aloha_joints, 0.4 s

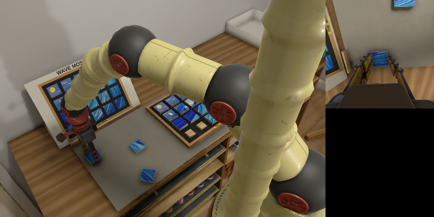R joints -38 45 28 67 0 39 111, 573 426 41, 1 0 -100, -95 -31 -1, 50. Torso joints 263. Base. Camera -160 341 940, 68 -20 -70, -33 -94 -5
[-0.667, 0.793, 0.488, 1.170, -0.007, 0.679, 1.929, 0.38, 0.263, 0.000, 0.000, 0.000]

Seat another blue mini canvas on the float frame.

[-0.639, 0.684, 0.502, 1.253, -0.003, 0.684, 1.802, 0.35, 0.263, 0.000, 0.000, 0.000]
